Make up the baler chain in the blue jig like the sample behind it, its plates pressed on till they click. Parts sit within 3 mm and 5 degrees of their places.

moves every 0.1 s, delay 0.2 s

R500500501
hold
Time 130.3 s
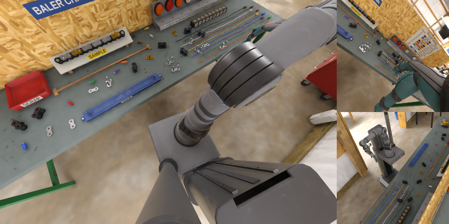C568 R585580348500600500463500593080t513490603i520589604m505590605e532543284

Ri501500500
Rm501500500
Ri502500500m502500500
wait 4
R499500502i500499500
R495504510500499500500t500506501i500491501m500494500
R489509522500498500500t500511501i500486501m500488500
R481517539500495500500t500512501i500486501m500488500
R475523554500492500500t500512500i500489500m500488500
R470529565500490500500t500510500i500496500m500490500
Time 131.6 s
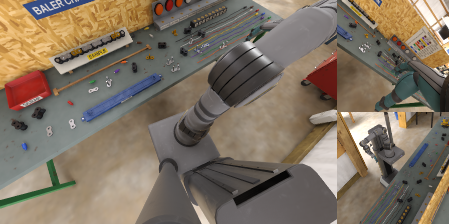C568 R584581350500600500462500593074t513495604i520580605m505584605e532543284

R467532570500488500500t500505500i500497500m500495500
R466534572500487500500t500501500i500500499m500499500
R466535572501486500500t500509499i500495499m500497499
R466537571501486500500t500501500i500499500m500498500
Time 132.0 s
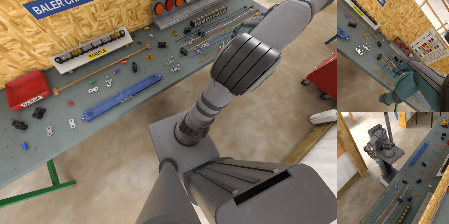C568 R576589368500600499453500588051t513507605i520571606m505571605e535544292

R466538570501486500500t500508499i500495500m500495499
R467541569501486500500t500498500i500501500m500500501
R468543568501486500500i500501500
R470546564501487500500m500501500
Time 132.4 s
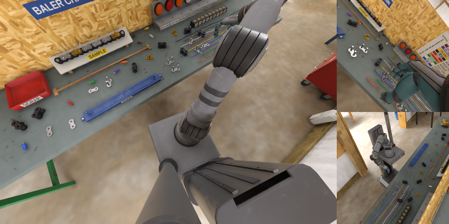C568 R565601391500600499440500580044t513511604i520568605m505569605e539550307

R473547558501489500500
R478546546501491500500
R484543534501494500500
R491535520501496500500
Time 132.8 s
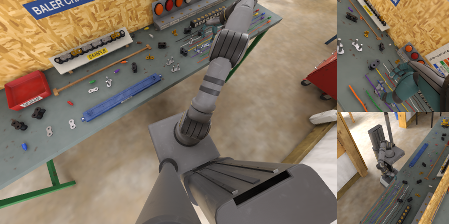C568 R555615412500600499429500570046t513510604i520569605m505569605e543563325

R495526510
R499515504
R500507501500499500500
hold
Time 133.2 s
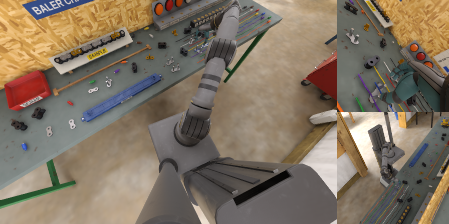C568 R551627420500600500425500566046t513510604i520569605m505569605e544574333

hold
hold
R503505501
R505512503
R505519503
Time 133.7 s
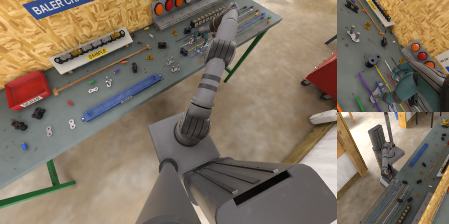C568 R551629421500600500424500566046t513510604i520569605m505569605e544575333

R504522502
R502519501
R501514500
hold
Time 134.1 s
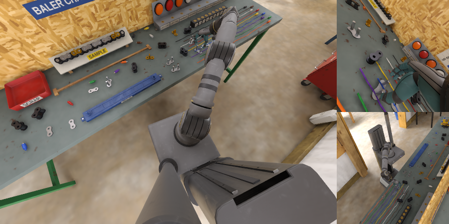C568 R553634421500600500424500566046t513510604i520569605m505569605e545578335

hold
hold
hold
Rt500504500i500497500m500498500
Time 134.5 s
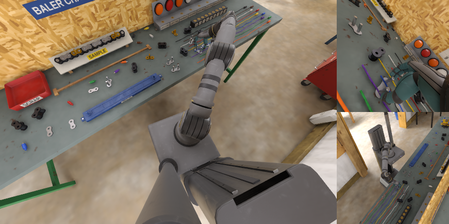C568 R553638421500600500424500566046t513510604i520569605m505569605e546579335

Rt500506500i500495500m500496500
Ri500495500m500495500
Rt500504500i500495500m500496500
Rt500504500i500496500m500496500
Rt500502500i500499500m501500500
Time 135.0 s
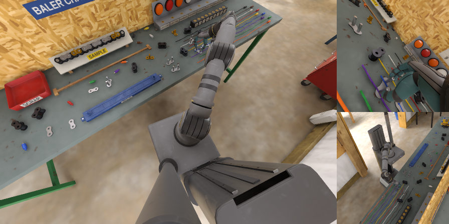C568 R553638421500600500424500566037t513514604i520564605m505565605e546578335

R500498500t500504500i500499500m500499500
R499488500
R498476499500498500500t500506500i500497500m500497500
R489461492501493500500t500505499
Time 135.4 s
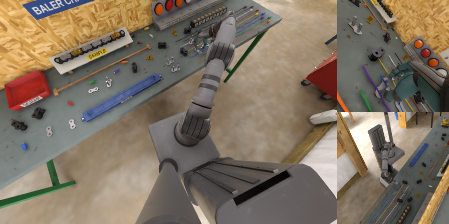C568 R553637421500600500424500566035t513515605i520563605m505564605e546578335

R477454482502487500500t500505499i499496499m500496499
R460460468502481500500t501507499i499495499m500496499
R446472457503476500500t501508499m500495499
R437485449503472500500
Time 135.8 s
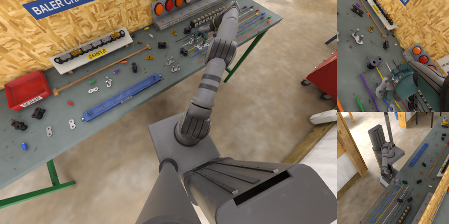C568 R549626418500600501419499559034t513516605i520562605m505563605e545574333

R432493446504469500500
R431498444504466500500
R431500444504465500500
R431500444504465499500
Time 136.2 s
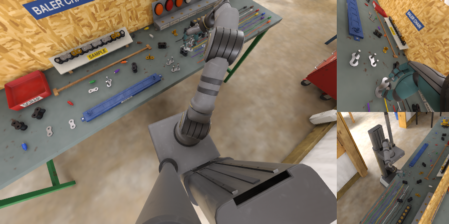C568 R529621403499600505405498532033t513516605i520562605m505562605e538559322

R431500444504465498500
R431500444504465498500
R431500444504466498500
R431500444504467498500
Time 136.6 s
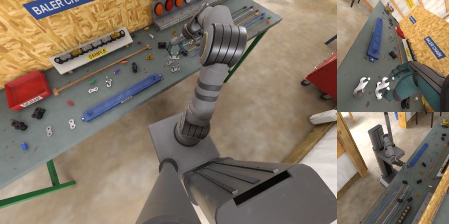C568 R504621383498599511401499489033t513516605i520562605m505562605e530550310

R432500445504470498500
R435501447504473498500
R441502452503478498500
R456509464502484498500
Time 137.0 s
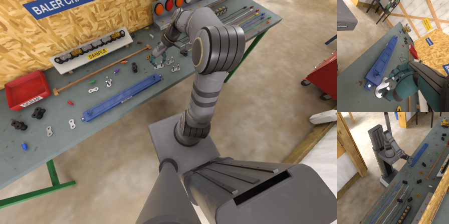C568 R485621368496599514409502460033t513516605i520562605m505562605e526547304

R472516477501491499500
R487520489
R495519496
R499513499
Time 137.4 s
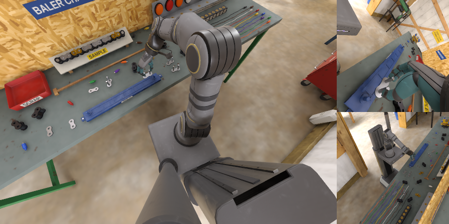C568 R471624357496599516417505444033t513516605i520562605m505562605e522546301

hold
hold
hold
hold
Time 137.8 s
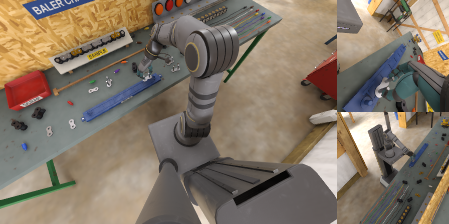C568 R470628356495599516417505444033t513516605i520562605m505562605e522546302

hold
hold
R501499501
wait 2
R501501500501498501500
R501503498501497501500
R501507497502496501500
R500510496
R500509498
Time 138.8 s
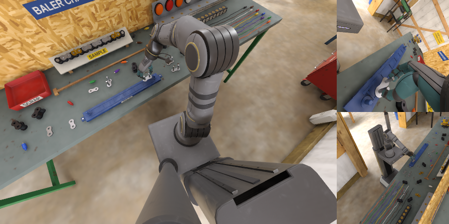C568 R470629356494598517418505443033t513516605i520562605m505562605e522546302

R500505499
hold
hold
hold
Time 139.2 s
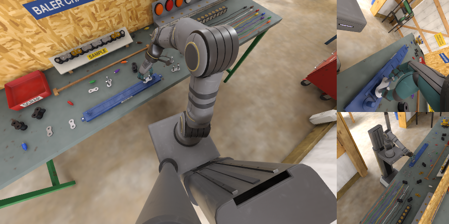C568 R470631355494598518419505441033t513516605i520562605m505562605e522546303

R500502499
R500505499
R500506499501499501500
R500505499
R500503498500500501500
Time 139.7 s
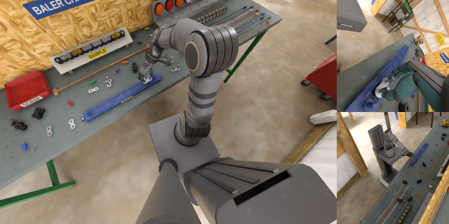C568 R470632355494598518419506441033t513516605i520562605m505562605e522546303

R500502496499501500500
R500501498496502499500
R499501501493501498500
R499501504489500496500
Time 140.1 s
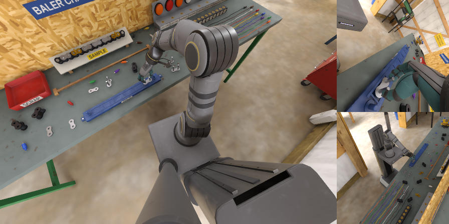C568 R470633354493598518419505441033t513516605i520562605m505562605e522546303

R499501506488500496500
R499501504490500497500
hold
hold
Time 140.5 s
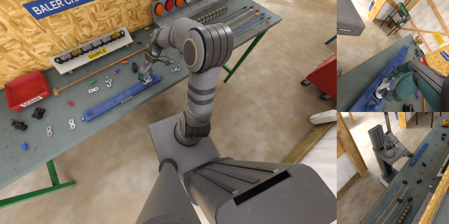C568 R470634355497600507419501441033t513516605i520561605m505561605e521548307

hold
hold
Rt500505500i500498500m500499500
Rt500501500i500499500m500499500
Rt500499500i500501500m500501500
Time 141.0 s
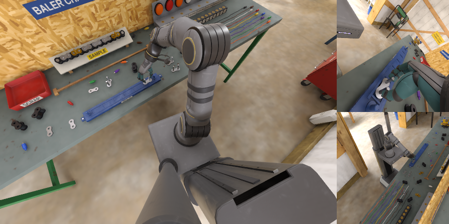C568 R470634355498600504419500441033t513516605i520561605m505561605e521549310

R500497501t500499500i500502500m500502500
R500488501499499499500t500498500i500503500m500503500
R500478501t500497500i500503500m500503500
R500472501497500498500t500495500i500505500m500506500
R501473501497500498500t500496500i500505500
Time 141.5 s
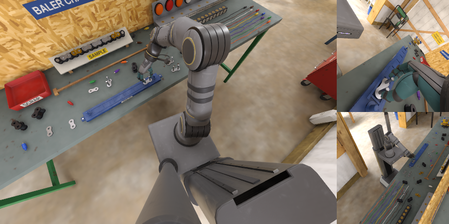C568 R470633355498600503419500441037t513513605i520563605m505564605e521549310

R501481501497500498500t500498500
hold
hold
R500498500
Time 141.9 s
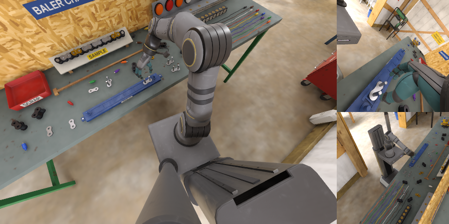C568 R470624355500600501419500441047t512509605i520569605m505569605e521548308

hold
hold
hold
B500499501
B500493505
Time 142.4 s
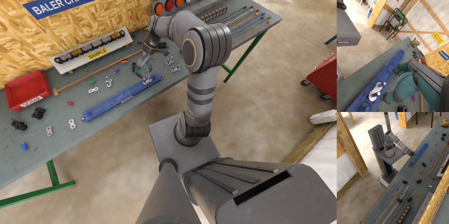C568 R470624355500600500419500441047t512509605i520569605m505569605e521548308

B499480512
B499465520
B498453528
B499444534
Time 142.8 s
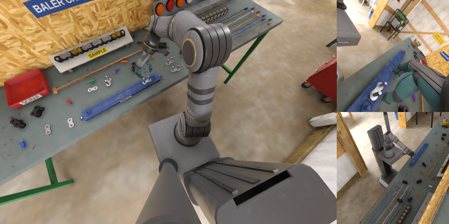C569 R466624354501600500420501440047t512509605i520569605m505569605e517549307

B499439537
B499437538
B498440537
B499446533
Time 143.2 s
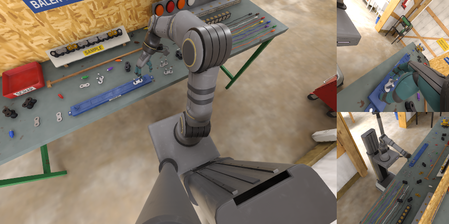C569 R473618351500600500420500440047t512509605i520569605m505569605e523543303

B499456527
B499469519
B499484510
hold
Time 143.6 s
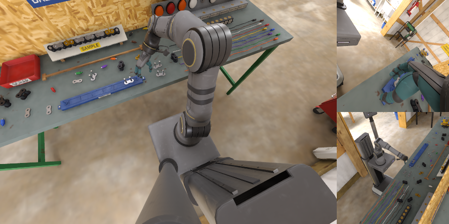C569 R470622353500600500420500440047t512509605i520569605m505569605e521547306

hold
hold
hold
R502500502500501500500
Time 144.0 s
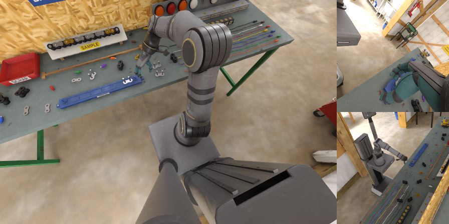C569 R468621352500600500419500441047t512509605i520569605m505569605e519546305

R507505507500506500500
R516509515500512500500
R527510527500523500500
R536508536500531500500
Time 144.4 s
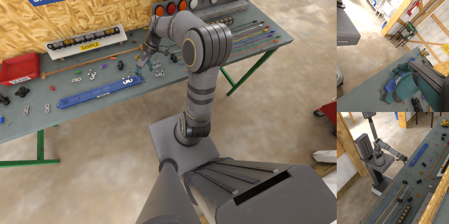C569 R469622353500600500418500443047t512509605i520569605m505569605e519546305

R540506539500534500500
R538507537500531500500
R528510527500523500500
R517513517500515500500
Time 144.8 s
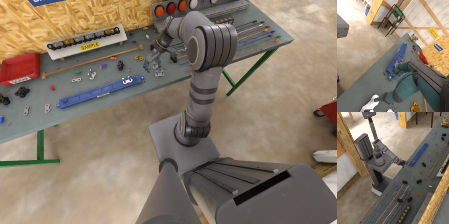C569 R480625363500600500404500472047t512509605i520569605m505569605e522546305

R508510508
hold
hold
hold
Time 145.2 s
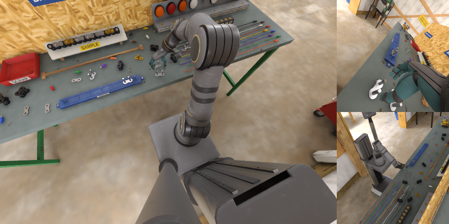C569 R485628369500600499401500489047t512509605i520569605m505569605e524547306

R500500500
hold
R500502499
R500507497
R499512496501499500500
R499517497
R500517498
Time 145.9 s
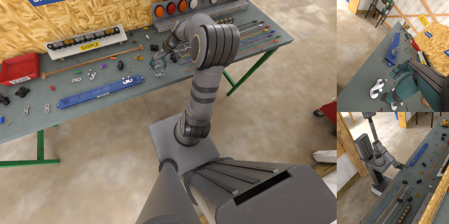C569 R486629369500600500401500489047t512509605i520569605m505569605e524547306

R500514499
hold
R500504500
hold
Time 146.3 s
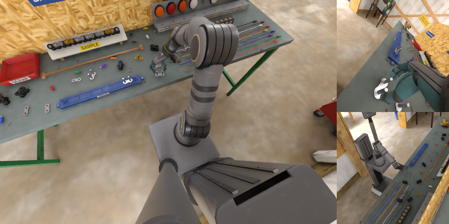C569 R485634368500600501401500488047t512509605i520569605m505569605e524548308

hold
hold
Rt500504499i500495500m500495500
hold
Rt500505500i500495500m500495500
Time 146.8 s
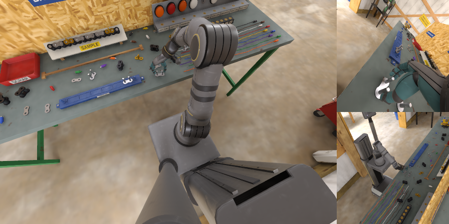C569 R485635368500600501401500488047t512509605i520569605m505569605e524548308

Rt500504500i500495500m500495500
Rt500504500
Rt500500499i499500500m501500500
Rt500504499i499499499m500499499
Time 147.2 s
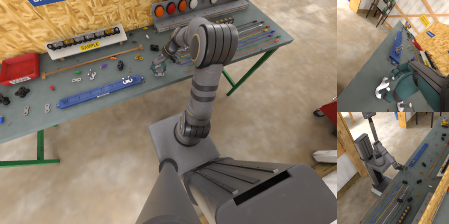C569 R485635368500600501401500488036t513514605i520563605m505563605e524548308

Rt501507499i499497499m500498499
R500493500m500497499
R500482500t500507500i500496500
R493467498501498500500m500496500
R480456493502496500500
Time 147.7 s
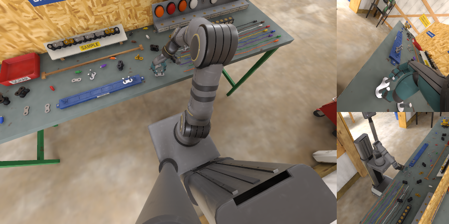C569 R485635368500600501401500488034t513516604i520562605m505562605e524548308

R461455486503494500500t500507499i499495499m500495499
R441466478504492500500m500496499
R427480472505491500500
R419491470506490500500
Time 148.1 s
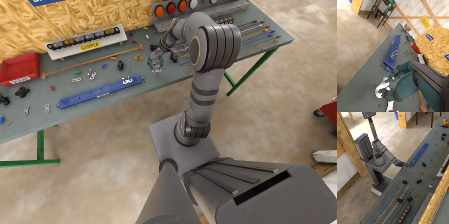C569 R480623366500600503401501485033t513516605i520562605m505561605e523545302

R417496469507489500500
R416499469507489501500
R418501469506490501500
R421504470505491500500
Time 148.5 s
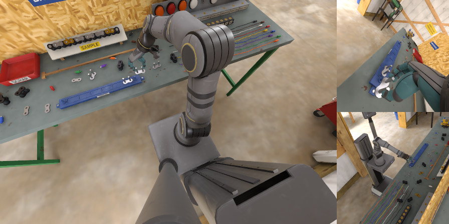C569 R456618358500600509403503475033t513516605i520561605m505561605e518544300

R434512475504493500500
R454522483503495500500
R475528491
R489527496501499501500
